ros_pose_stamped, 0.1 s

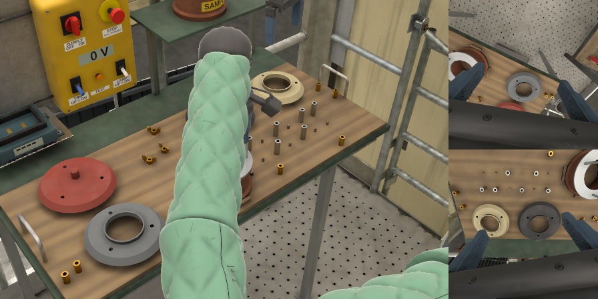R 724 -157 359, 0 0 -100, 0 100 0, 110. L 555 319 373, 0 0 -100, 0 100 0, 110. Base. Camera 113 929 1043, 44 -61 -66, -80 -60 1
right_pose: {position: {x: 0.7239, y: -0.1572, z: 0.3592}, orientation: {x: -0.001, y: -1.000, z: 0.000, w: 0.002}}
right_gripper: {position: 0.1100}
left_pose: {position: {x: 0.5550, y: 0.3194, z: 0.3727}, orientation: {x: 0.000, y: -1.000, z: 0.000, w: 0.001}}
left_gripper: {position: 0.1100}
base: {forward: 0.0000, left: 0.0000, turn_left: 0.000}

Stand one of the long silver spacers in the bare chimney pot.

right_pose: {position: {x: 0.7249, y: -0.1551, z: 0.3590}, orientation: {x: 0.000, y: -1.000, z: 0.000, w: 0.002}}
left_pose: {position: {x: 0.5563, y: 0.3218, z: 0.3710}, orientation: {x: 0.000, y: -1.000, z: 0.000, w: 0.002}}
base: {forward: -0.0053, left: 0.0281, turn_left: -0.037}
